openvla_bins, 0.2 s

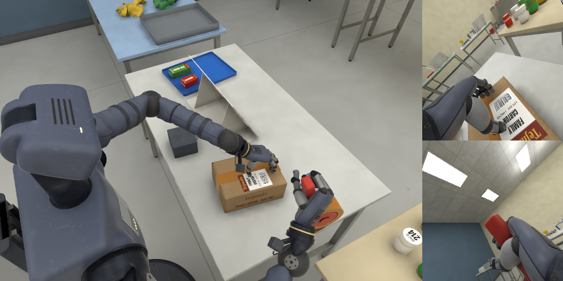R 229 67 721, -16 -84 52, 74 -45 -50, 0, tips -4 19 122, 20 36 76, 5 31 75, -8 22 72, -18 23 77. L 191 117 1093, 16 65 74, -98 20 3, 69, tips 15 -1 124, 21 -85 125, 4 -85 125, -13 -86 122, -27 -87 109. Base. Camera 1024, -3 -67 -75

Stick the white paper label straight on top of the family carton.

128 128 128 128 128 128 0 128 128 128 128 128 128 128 128 128 128 128 128 128 128 128 142 125 131 128 128 128 140 127 126 128 128 128 128 128 128 128 128 128 128 128 128 128 128 128 128
